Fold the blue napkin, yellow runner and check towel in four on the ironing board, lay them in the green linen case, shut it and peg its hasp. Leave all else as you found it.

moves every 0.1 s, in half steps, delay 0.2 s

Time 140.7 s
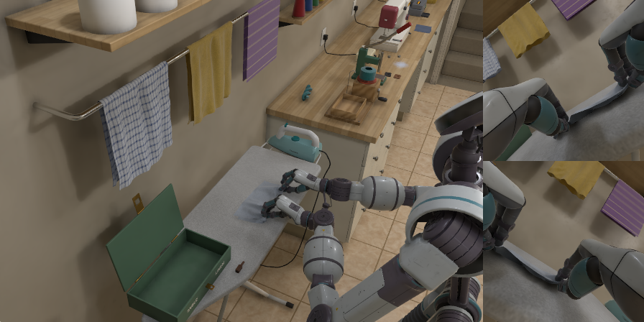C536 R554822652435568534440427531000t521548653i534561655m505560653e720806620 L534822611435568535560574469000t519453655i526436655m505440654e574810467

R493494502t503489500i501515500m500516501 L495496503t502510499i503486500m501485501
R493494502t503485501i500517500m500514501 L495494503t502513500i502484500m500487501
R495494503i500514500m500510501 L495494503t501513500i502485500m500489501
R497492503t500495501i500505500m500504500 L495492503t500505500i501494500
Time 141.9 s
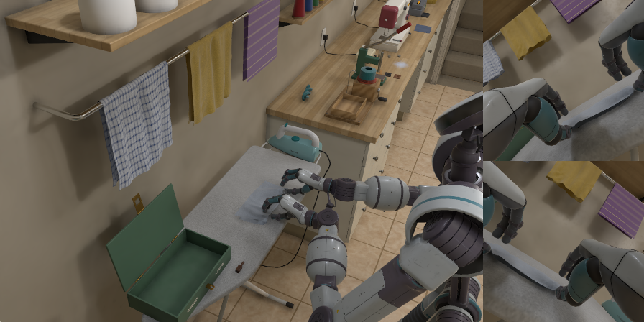C536 R559819650435568534440427531025t521535653i530580655m506580654e724806619 L539819608435568534560573468024t522464653i530420655m506420654e575811466

R510460501491500483500t500490500i500510500m500510500 L505462491491500483500t500510500i500490500m500490500
R497450510487500475500t500489500i500511500m500510500 L489450497487500475500t500511500i500489500m500489500e477486522
R490440518486500471500t500489500i500510500m500510500 L479440500483498472500t500510500i500491500m500490500e467478534
R490444520484498468500 L479442500484500470500e467476540
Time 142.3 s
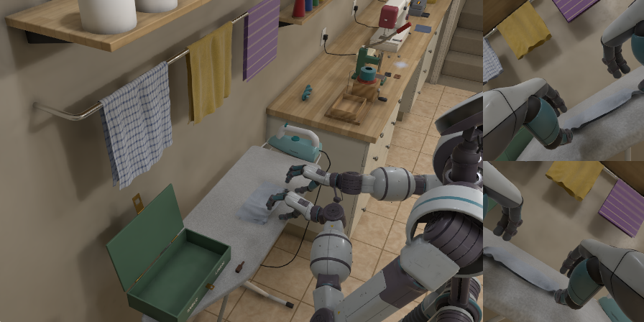C536 R564812648441575531434434535043t521527653i530590655m506590654e729797629 L543813605442575531567566465044t521474653i530410655m506410654e576811464

R490440520484498468500 L482438499484500468500t500503500e468474543
R491440516484500468500 L482440497484500470500e469474547
R492448512487500473500 L485448500487500475500e474476544
R495464509491498481500 L487462500491500481500
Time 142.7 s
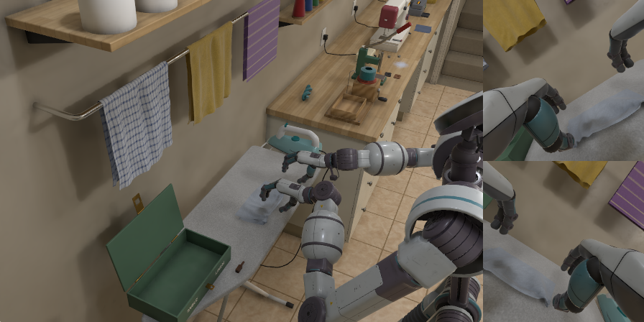C536 R562801652459589522422453541059t521518653i530598655m505598654e720778651 L539801604459589522579546459060t521482653i530402655m506402654e569806472

R496478505495498490500 L492478500495500490500
hold
hold
L500498500
